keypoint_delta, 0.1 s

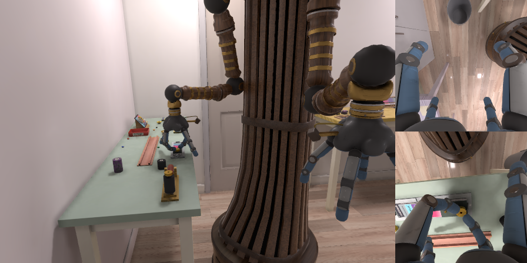R -119 408 1123, 0 100 0, -72 0 -69, 17, tips 0 -18 163, 136 0 166, 0 19 164, -136 0 166. L 353 299 494, 0 100 0, -74 0 67, 195, tips 0 110 179, 110 0 179, 0 -110 179, -110 0 179. Base. Camera 445, -1 27 96, 100 4 0

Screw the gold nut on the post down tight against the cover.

R500501501494500481505499517t500504498i499500501m499495497r501500501 L500500500500500500500500500 B500500500
